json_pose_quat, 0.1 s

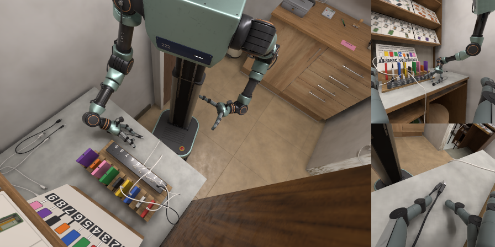R 369 -172 879, -21 71 -67, 78 54 32, 61, tips 0 -10 145, 12 104 128, -12 31 147. L 165 170 1047, 56 -80 20, -81 -58 -5, 126, tips 0 96 132, 12 -103 128, -12 -103 128. Base. Camera 666 128 1848, -44 -3 -90, -32 94 12
{"right": {"position": [0.369, -0.172, 0.879], "rotation": [0.265, -0.367, -0.836, -0.310], "gripper": 0.061, "thumb": [0.000, -0.010, 0.145], "index": [0.012, 0.104, 0.128], "middle": [-0.012, 0.031, 0.147]}, "left": {"position": [0.165, 0.170, 1.047], "rotation": [0.342, 0.553, -0.306, 0.695], "gripper": 0.126, "thumb": [0.000, 0.096, 0.132], "index": [0.012, -0.103, 0.128], "middle": [-0.012, -0.103, 0.128]}, "base": [0.000, 0.000, 0.000]}

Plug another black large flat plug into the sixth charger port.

{"right": {"position": [0.367, -0.158, 0.878], "rotation": [0.265, -0.367, -0.836, -0.311], "gripper": 0.063, "thumb": [0.000, -0.013, 0.146]}, "left": {"rotation": [0.342, 0.554, -0.306, 0.695]}}
